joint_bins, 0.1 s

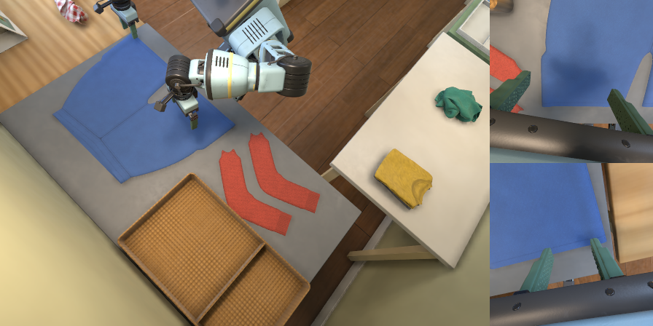R joints 134 42 -87 121 -79 94 -109, 429 -152 95, 0 1 -100, 17 -99 -1, 53. L joints 9 128 37 109 124 -84 37, 459 335 190, 0 0 -100, 0 -100 0, 110. Torso joints 291. Base. Camera 666 783 1041, -30 -21 -93, -81 57 14

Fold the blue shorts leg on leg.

124 135 127 131 123 126 119 104 128 128 128 128 128 128 128 255 128 128 128 128
